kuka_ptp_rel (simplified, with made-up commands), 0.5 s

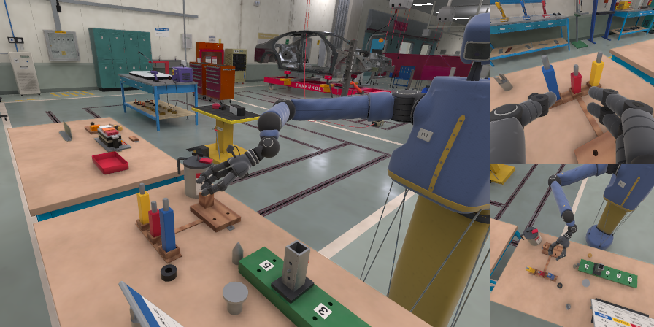R joints 81 38 -80 98 -50 -56 -139, 1045 -169 202, 87 -6 -50, -11 -99 -8, 54, tips 0 -39 177, 15 37 178, -15 38 178. Torso joints 822. Base. Camera 1260 673 657, -36 -85 -39, -93 38 5

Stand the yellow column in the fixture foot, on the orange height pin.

PTP_REL {A1 3.50, A2 2.41, A3 -0.94, A4 -16.12, A5 4.18, A6 26.05, A7 -21.18}
